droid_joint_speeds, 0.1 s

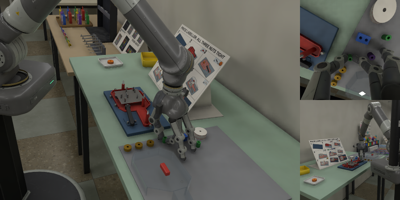R joints -6 35 -14 99 -4 56 5, 622 -48 889, 0 0 -100, 83 -56 0, 9, tips 0 -17 175, 30 95 177, 0 15 178, -30 95 176. Torso joints 719. Base. Camera 607 -769 1450, -6 86 -51, 99 12 9

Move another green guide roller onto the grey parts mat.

[0.00, 0.00, 0.00, 0.00, 0.00, 0.00, 0.00, 1.00, 0.000, -0.031, 0.006, 0.000, 0.000, 0.000, 0.000, 0.041, 0.010, 0.000, 0.000, 0.000, 0.000, 0.000, 0.000, 0.00]
